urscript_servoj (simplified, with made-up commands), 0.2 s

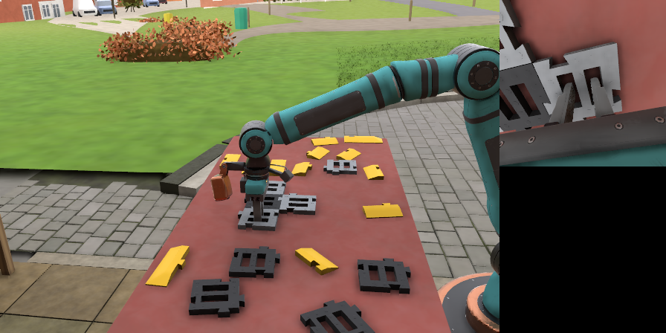R joints -15 17 94 0 69 8, 782 191 813, 0 0 -100, -11 99 0, 25. Base. Camera 468 1278 1407, 27 -89 -37, -96 -28 -4
servoj([-0.2586, 0.2929, 1.6461, 0.0027, 1.2003, 0.1431])
rq_move(196)
set_base([0.000, 0.000, 0.0000])

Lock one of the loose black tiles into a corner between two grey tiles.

servoj([-0.2591, 0.2885, 1.6380, 0.0027, 1.2122, 0.1439])
